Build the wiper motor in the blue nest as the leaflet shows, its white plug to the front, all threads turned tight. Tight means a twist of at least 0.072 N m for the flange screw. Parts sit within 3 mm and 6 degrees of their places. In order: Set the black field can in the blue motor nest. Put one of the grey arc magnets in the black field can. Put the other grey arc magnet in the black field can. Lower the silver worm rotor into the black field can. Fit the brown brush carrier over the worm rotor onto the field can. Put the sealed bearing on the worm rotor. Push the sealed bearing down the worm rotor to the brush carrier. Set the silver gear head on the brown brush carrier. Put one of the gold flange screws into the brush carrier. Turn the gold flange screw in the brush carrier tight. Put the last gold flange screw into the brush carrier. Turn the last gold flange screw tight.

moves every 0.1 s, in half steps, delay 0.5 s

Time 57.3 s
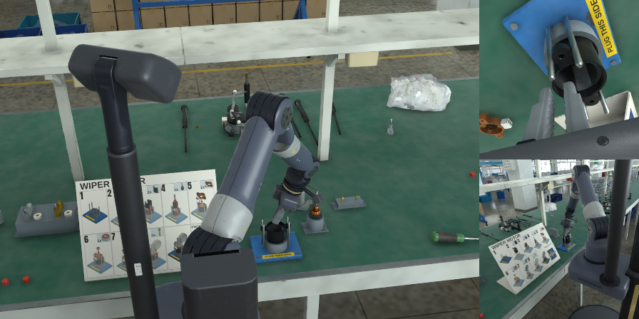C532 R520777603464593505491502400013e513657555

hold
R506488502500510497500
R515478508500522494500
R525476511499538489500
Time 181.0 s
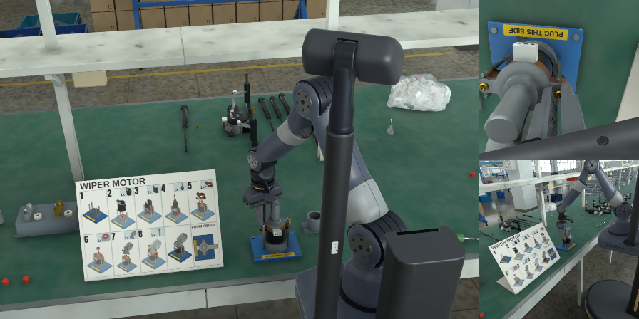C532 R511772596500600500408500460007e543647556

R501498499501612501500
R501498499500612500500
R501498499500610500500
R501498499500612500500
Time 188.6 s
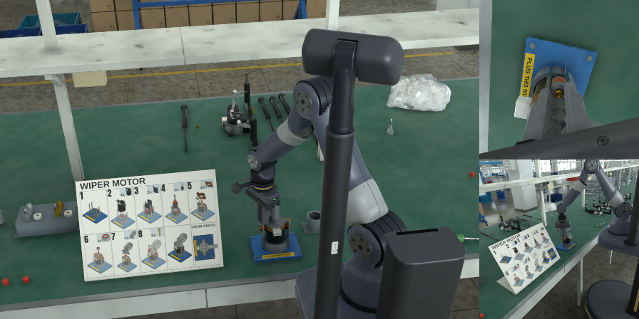C532 R511772596500600500431500573015e543647556

R501498499500386500500
R503500500500388500500
R503500500500388500500
R501498499500386500500
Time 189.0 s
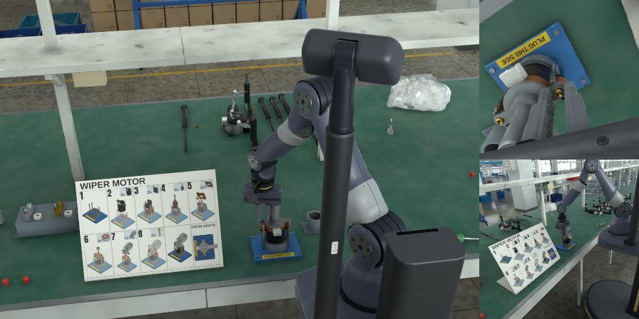C532 R511772596500600500400500497015e543647556

R501498499500388500500
R501498499501388499500
R503500500501388499500
R501500499500386500500
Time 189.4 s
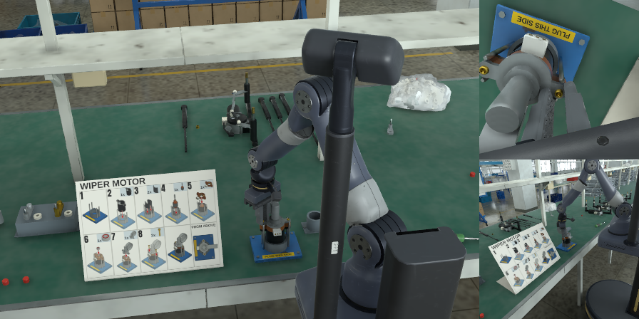C532 R511772596500600500434500425015e543647556

R503498500500388500500
R503498500500390500500
R503498497500404500485
R501498499500482500500
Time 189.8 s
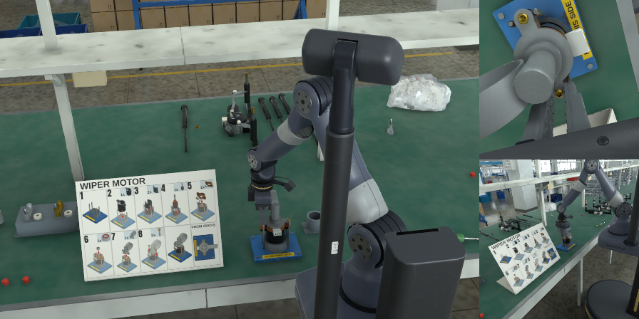C532 R511772596500600500512499401015e543647556

R501498499501564501500
R503498500501604501500
R503498500499612501500
R501498499499612501500
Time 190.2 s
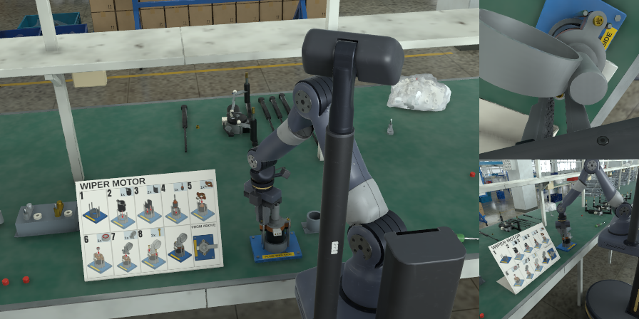C532 R511772596501600500583499444015e543647556

R501498499500612500500
R501498499500612500500
R501498499500612500500
R501498499500614500500
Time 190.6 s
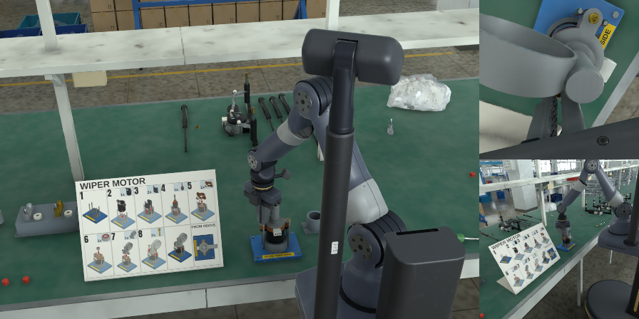C532 R511772596500600500565500424008e543647556

R501498499501612501500
R501498499500612503500
R501498499499612501500
R501498499499612501500
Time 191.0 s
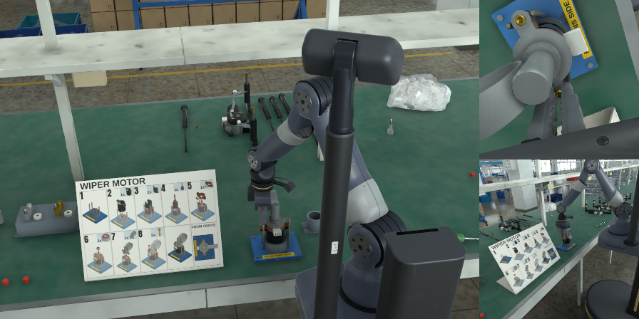C532 R511772596500600500488500401008e543647556

R501498499500612500500
R501498499500610500500
R501498499501610501500
R501498499501610501500
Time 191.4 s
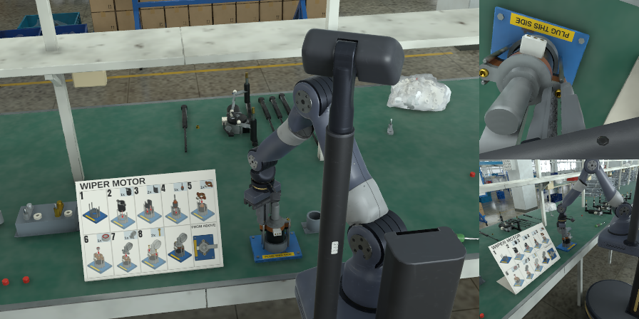C532 R511772596500600500418500443008e543647556

R501498499500612503500
R501498499500614503500
R501498499499612501500
R501498499500610500500
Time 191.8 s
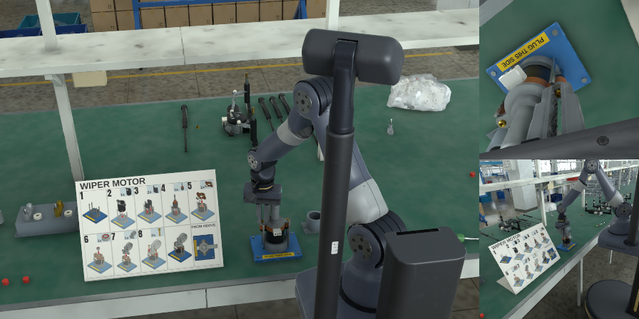C532 R511772596500600500403500523008e543647556

R501498499500612500500
R501498499501614501500
R501498499501606501500
R501498499500566500500
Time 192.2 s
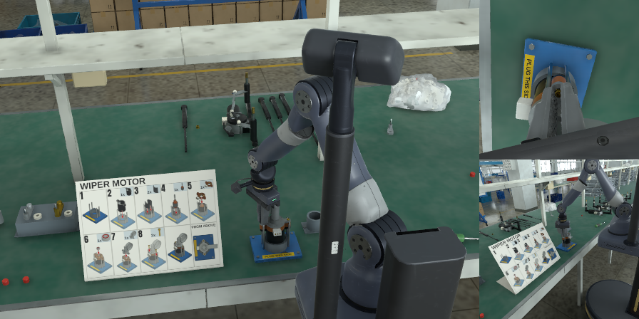C532 R511772596500600500452500588008e543647556

R501498499500524500500
hold
hold
R501498499500452500510
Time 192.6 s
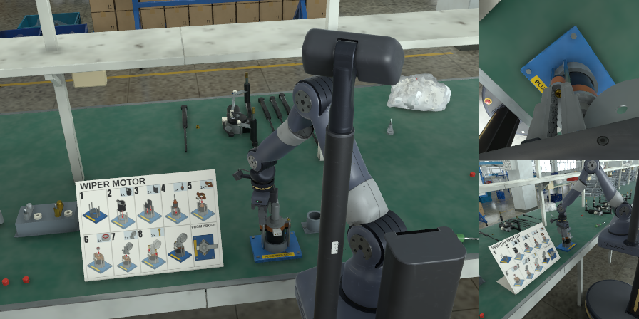C532 R511772596501600500533500595008e543647556

R501498499500406500507
R501498499500390500500
R503498500500390500500
R503498500500386500500
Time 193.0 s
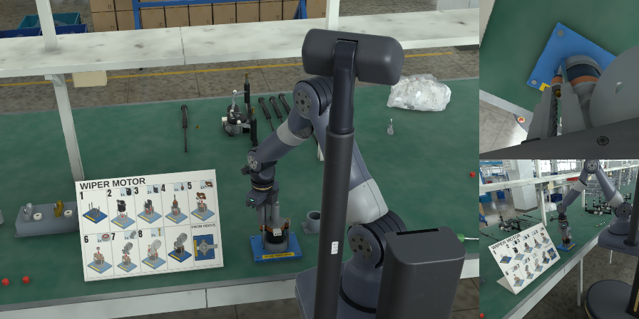C532 R511772596501600500559499581008e543647556

R503498500500388500500
R501500499500390500500
R501500499500390500500
R501498499500388500500
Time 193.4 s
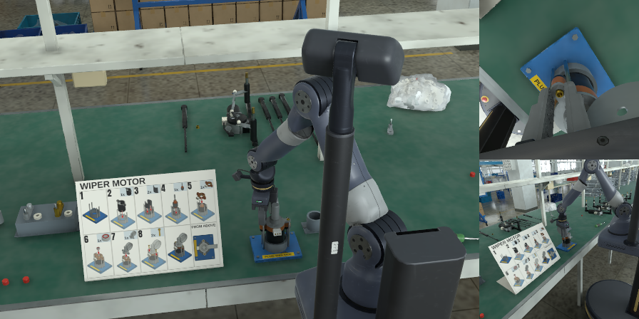C532 R511772596501600500509500600015e543647556

R503498500500388500500
R503498500500388500500
R501500499500388500500
R501500499500388500500
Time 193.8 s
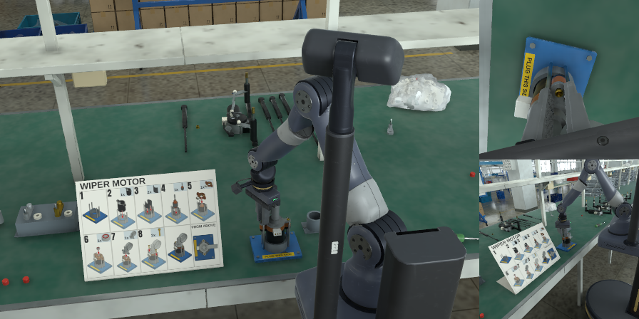C532 R511772596500600500431500573015e543647556

R501498499501390499500
R503498500501388499500
R501498499500386500500
R501498499500386500500
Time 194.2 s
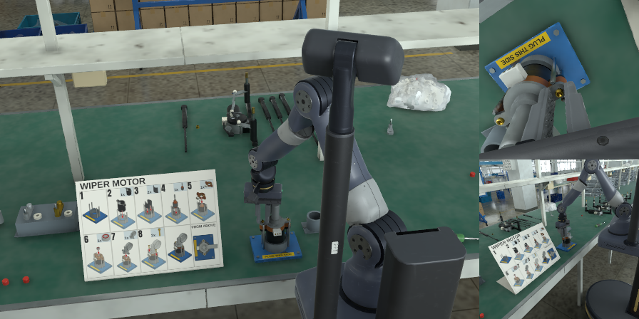C532 R511772596500600500400500498015e543647556

R503498500500390500500
R503500500500388500500
R501500499500388500500
R501498499501388499500
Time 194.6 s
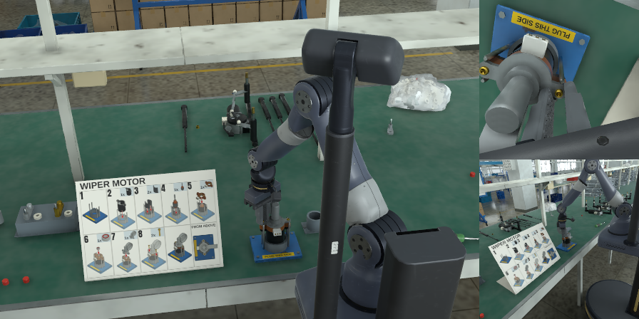C532 R511772596500600500434500425015e543647556

R501498499501390499500
R503498500500388500500
R503500500500404500485
R501500499500480500500
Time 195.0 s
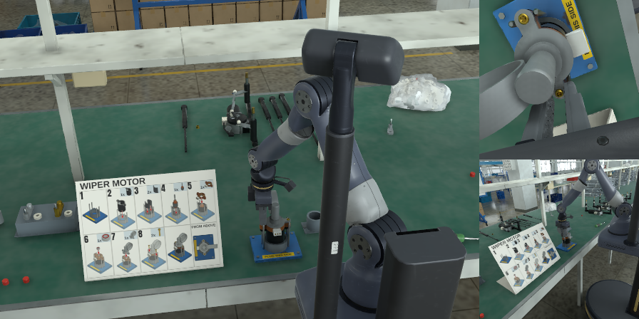C532 R511772596500600499513499401015e543647556

R501498499500564500500
R501498499501604501500
R501498499501612501500
R501498499499612501500
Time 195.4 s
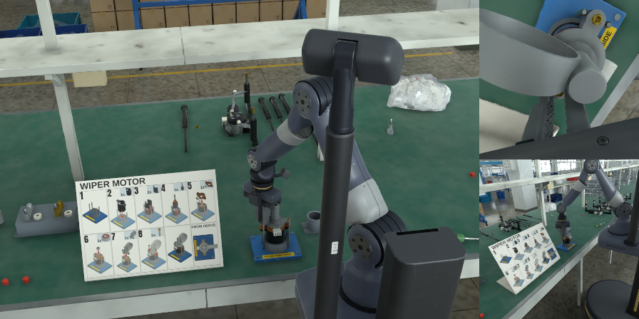C532 R511772596501600500582499443015e543647556

R501498499499614501500
R501498499499614501500
R501498499500612500500
R501498499500612500500
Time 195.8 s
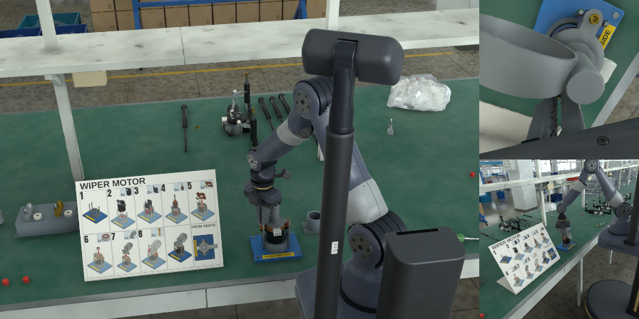C532 R511772596501600500566500425008e543647556

R501498499501612501500
R501498499501614501500
R501498499499612501500
R501498499499612501500
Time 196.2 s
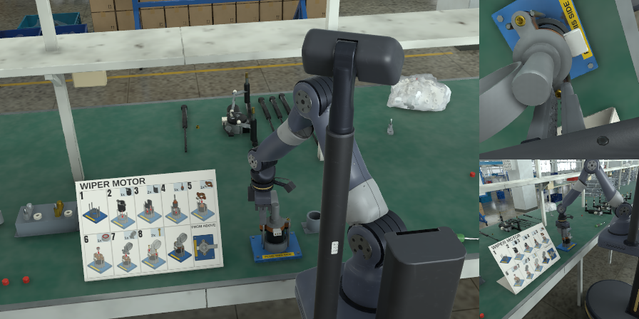C532 R511772596500600500488500401008e543647556

R501498499501612501500
R501498499501612501500
R501498499499614501500
R501498499499612501500
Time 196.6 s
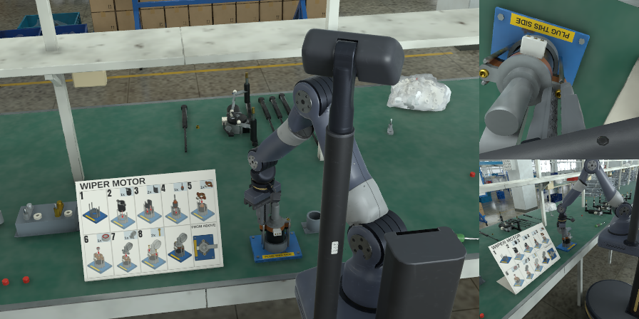C532 R511772596500600500418500443008e543647556

R501498499501612501500
R501498499501612501500
R503498500499612501500
R503498500499612501500
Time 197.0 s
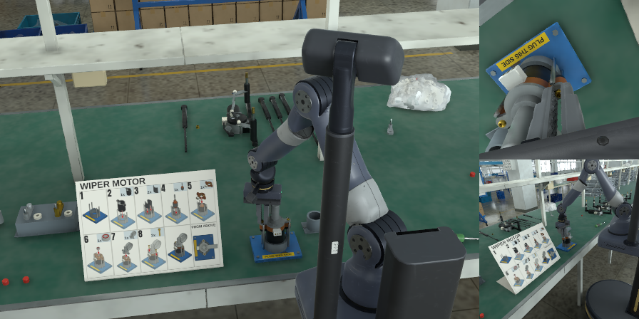C532 R511772596500600501403500523008e543647556

R501498499500612500500
R501498499500612500500
R501496499500606500500
R501496499500566500500
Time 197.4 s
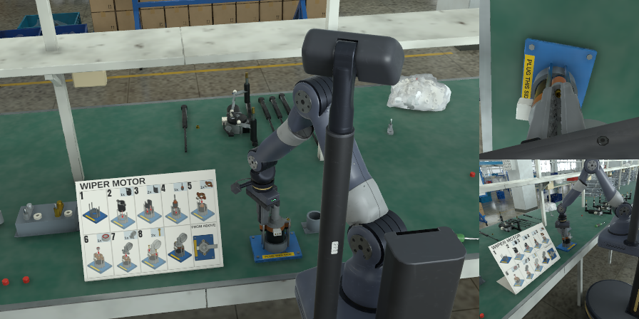C532 R511772596500600500452500588008e543647556

hold
hold
hold
hold
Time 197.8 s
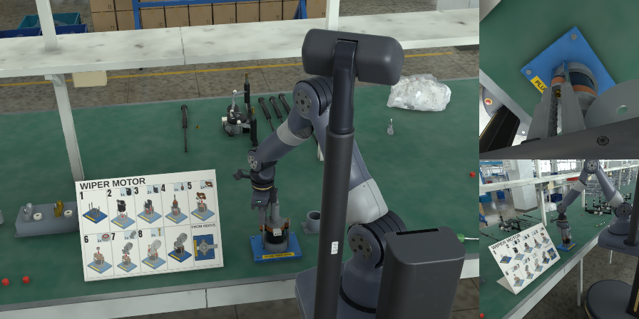C532 R511772596500600500533500594008e543647556

hold
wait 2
R501494499501454501510
R501494499501408501507
R504496498500390500500
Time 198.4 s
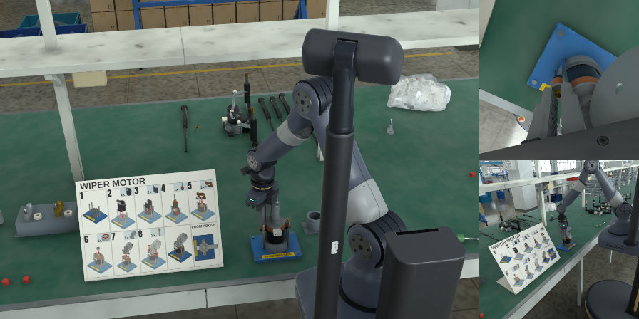C532 R511772596501600500559500581008e543647556

R503500500499388499500
R501500499500388500500
R501500499500388500500
R503498500500388500500
R503498500500388500500
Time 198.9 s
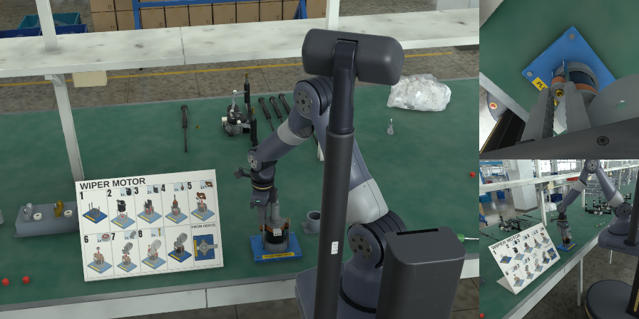C532 R511772596500600500519500598015e543646555

R501498499500388500500
R501500499500388500500
R501500499500388500500
R503498500500388500500
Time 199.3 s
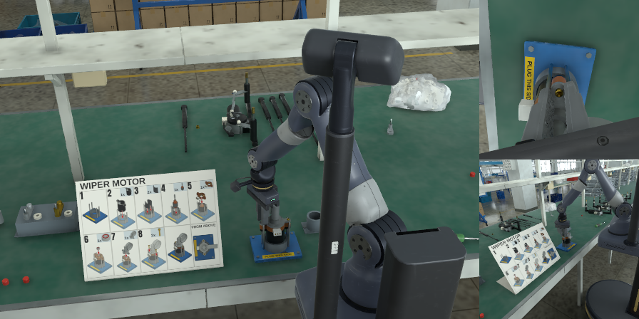C532 R511772596500600500439500579015e543646556

R503498500500390500500
R501498499501388501500
R503500497500386500500
R503498497501388499500
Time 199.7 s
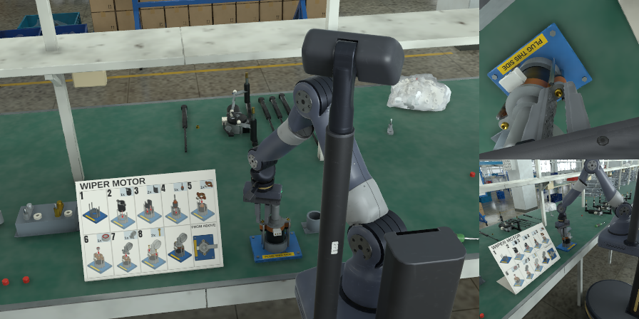C532 R511772596500600500400500508015e543647556

R503498500501388499500
R503498500500390500500
R501500499500388500500
R501500499500388500500
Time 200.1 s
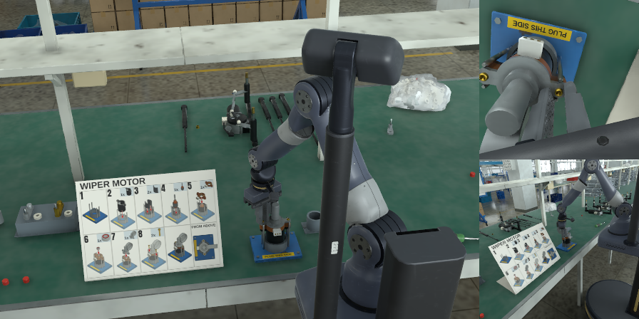C532 R511772596499600500427499432015e543646556

R501498499500388500500
R503498500500388500500
R503498500500386500500
R503498500500402500485
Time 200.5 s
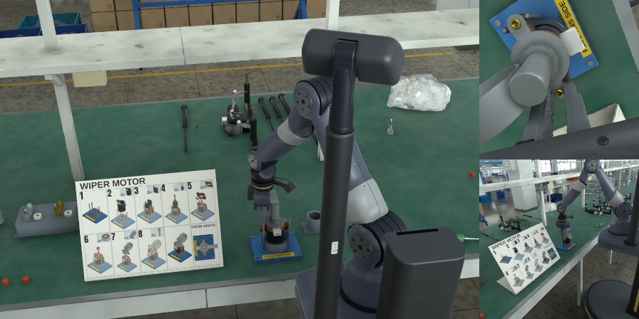C532 R511772596500600500502500400015e543646556

R501498499500482500500
R501500499501564501500
R501500499501604501500
R501500499500614500500
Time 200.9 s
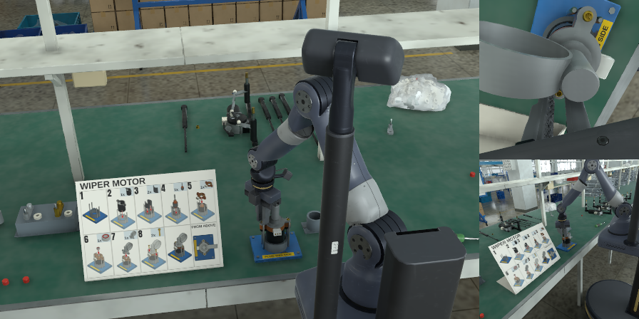C532 R511772596500600499576499435015e543647556

R501498499500612500500
R501498499499612501500
R501498499499610501500
R501498499500612500500
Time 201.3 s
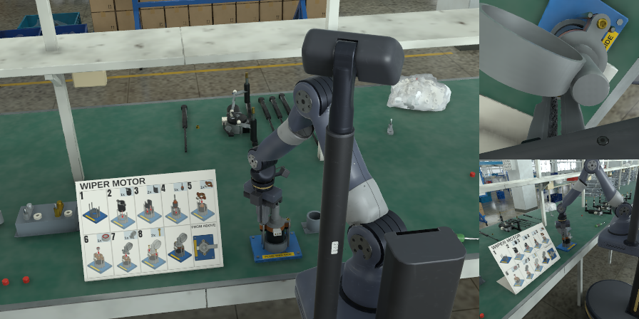C532 R511772596500600500573500432007e543647556

R501498499500614500500
R501498499500612503500
R501498499500612503500
R501498499500614500500
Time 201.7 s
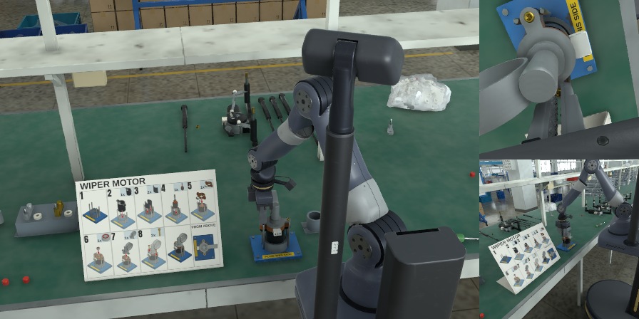C532 R511772596500600500499500400007e543647556

R501498499500612500500
R501498499499612501500
R501498499499610501500
R503498500500612500500
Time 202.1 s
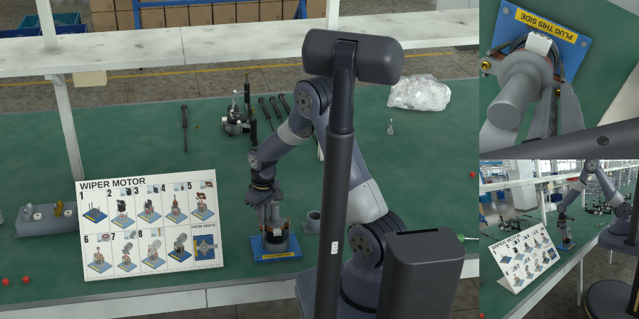C532 R511772596500600500424500434007e543646556

R503498500501612501500
R503498500501612501500
R503498500500612500500
R501498499500610500500
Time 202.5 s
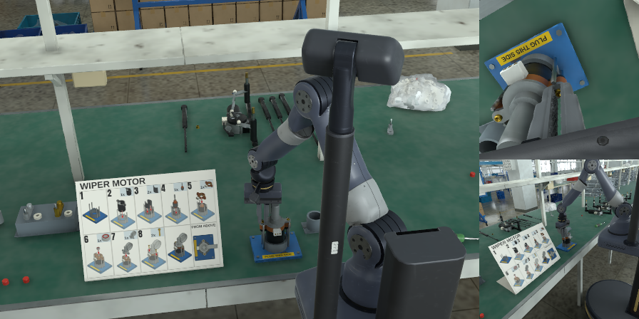C532 R511772596500600500401500512007e543646556

R501498499500612500500
R503498500500612500500
R503498500501614501500
R501498499501606501500
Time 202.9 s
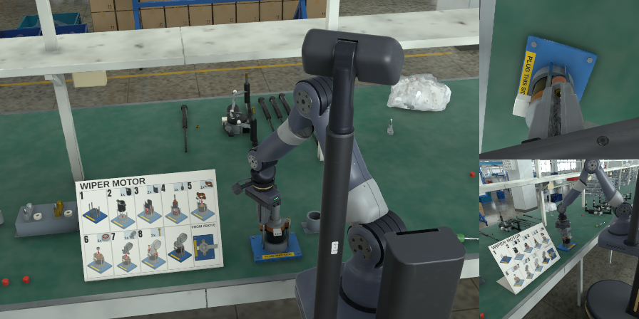C532 R511772596500600500443500582007e543646556

R501498499500564500500
R501498499500524500500
hold
hold
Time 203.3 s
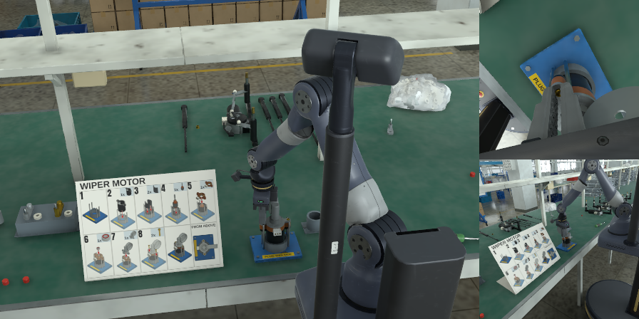C532 R511772596501600500523500597007e543647556

hold
hold
hold
R503500500
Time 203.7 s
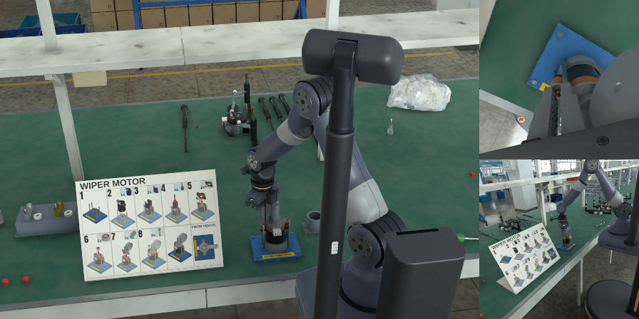C532 R511772596501600500559499581007e543647556

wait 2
R501500499500454500510
R501500499500410500508
R503500500500392500500
R503498500500392500500
R501498499500392500500
R501498499500390500500
R501500499500390500500
